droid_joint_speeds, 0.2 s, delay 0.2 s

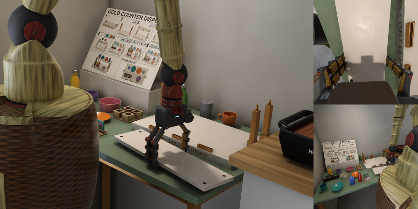R joints 45 19 48 103 1 10 -112, 320 -288 -16, 0 0 -100, 91 -40 0, 119. Torso joints 260. Base. Camera -961 -854 635, 85 41 -32, 45 -89 5

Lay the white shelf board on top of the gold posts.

[0.00, -0.10, -0.04, 0.07, -0.01, 0.07, 0.00, 0.18, 0.000, 0.000, 0.000, 0.00]
